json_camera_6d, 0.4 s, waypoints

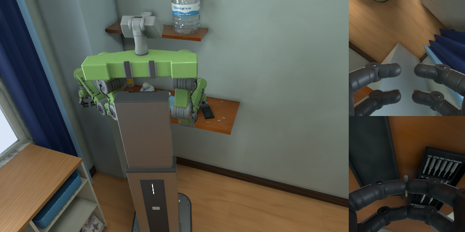R 194 -73 1932, 9 58 81, -99 13 2, 0, tips 18 -7 130, 18 7 130, -18 6 130, -18 -6 130. L -600 -74 1817, 5 79 62, -95 22 -22, 14, tips 18 15 131, 18 -14 130, -18 -14 130, -18 15 130. Base. Camera 2093, -4 -79 -61
{"right": {"position": [0.194, -0.073, 1.932], "rotation": [0.096, 0.806, -0.584, -0.991, 0.130, 0.016], "gripper": 0.000, "thumb": [0.018, -0.007, 0.130], "index": [0.018, 0.007, 0.130], "middle": [-0.018, 0.006, 0.130], "ring": [-0.018, -0.006, 0.130]}, "left": {"position": [-0.600, -0.074, 1.817], "rotation": [0.308, 0.575, -0.758, -0.950, 0.224, -0.216], "gripper": 0.014, "thumb": [0.018, 0.015, 0.131], "index": [0.018, -0.014, 0.130], "middle": [-0.018, -0.014, 0.130], "ring": [-0.018, 0.015, 0.130]}, "base": [0.000, 0.000, 0.000]}

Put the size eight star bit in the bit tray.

{"right": {"position": [0.177, -0.074, 1.963], "rotation": [-0.120, 0.845, -0.521, -0.989, -0.054, 0.140], "gripper": 0.000, "thumb": [0.018, -0.003, 0.127], "index": [0.018, -0.001, 0.126], "middle": [-0.018, -0.001, 0.126], "ring": [-0.018, 0.001, 0.126]}, "left": {"position": [-0.600, -0.074, 1.816], "rotation": [0.302, 0.570, -0.764, -0.952, 0.223, -0.210], "gripper": 0.014, "thumb": [0.018, 0.016, 0.129], "index": [0.018, -0.015, 0.130], "middle": [-0.018, -0.015, 0.130], "ring": [-0.018, 0.015, 0.130]}, "base": [0.000, 0.000, 0.000]}
